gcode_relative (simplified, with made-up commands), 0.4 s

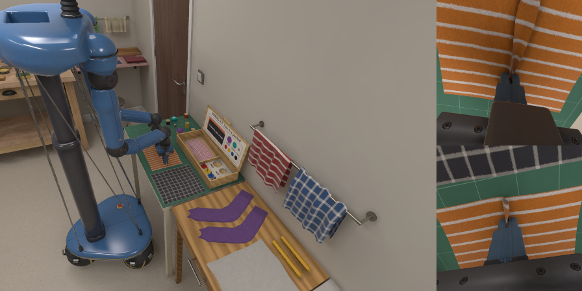R 374 -90 13, 0 0 -100, -100 1 0, 2. L 379 69 13, 0 0 -100, -100 1 0, 3. Base. Camera -56 -1277 1108, 45 66 -60, 86 -50 10

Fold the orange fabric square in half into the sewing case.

T1 G91 G1 X0.6 Y0.1 Z32.3 A0.0 B0.0 C0.0 S0.0
T2 G91 G1 X0.7 Y-0.2 Z31.6 A0.0 B0.0 C0.0 S4.6
